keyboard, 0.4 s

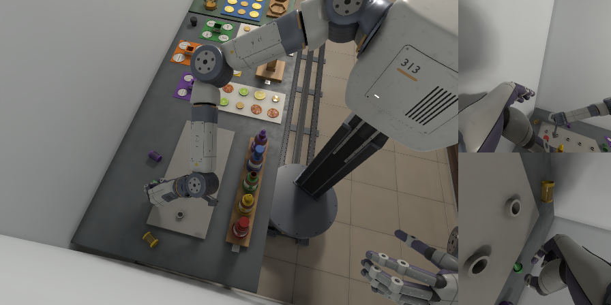R -202 813 283, -52 57 63, -66 20 -73, 11, tips 15 28 125, 16 65 125, 6 43 75, -10 40 66, -21 39 60. L 296 446 52, -57 52 63, 82 41 40, 96, tips 15 11 123, 21 -104 125, 4 -104 125, -13 -105 122, -28 -103 103. Base. Camera 860, 4 89 45, 100 -5 0

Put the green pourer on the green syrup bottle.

R> a2 f2
